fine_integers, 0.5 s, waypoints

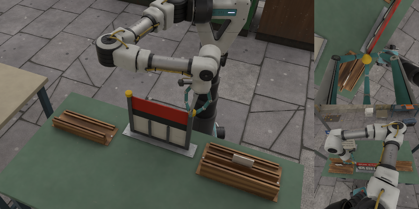R 366 -123 274, 1 -13 -99, -93 36 -5, 24, tips 0 -18 198, 16 8 199, -16 11 197. Base. Camera 1214 -247 1223, -68 -2 -73, -3 100 0
36591,-12271,27401,17298,-25388,1652,2422,0,-1806,19831,1627,761,19896,-1630,1072,19730,0,0,0

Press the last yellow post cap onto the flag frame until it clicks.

36575,-12313,26575,17284,-25366,1612,825,0,778,18830,-1806,-975,18304,1376,-745,18383,-23,-6,1
